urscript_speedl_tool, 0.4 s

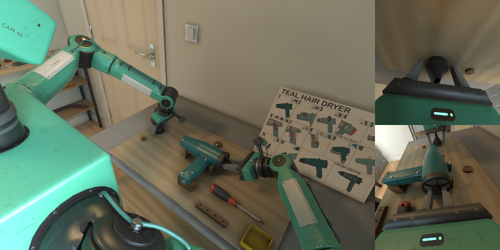R 163 587 569, -68 48 55, 63 0 78, 22. L -128 622 837, -27 94 21, -64 0 -77, 73. Base. Camera 651, 1 58 81, 100 -2 0

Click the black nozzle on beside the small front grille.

speedl(in_tool([0.000, 0.000, 0.000, 0.00, 0.00, 0.00]), a=5) # right
rq_move(226) # right
speedl(in_tool([0.000, -0.002, 0.002, 0.00, -0.01, 0.00]), a=5) # left
rq_move(142) # left
set_base([0.000, 0.000, 0.000])
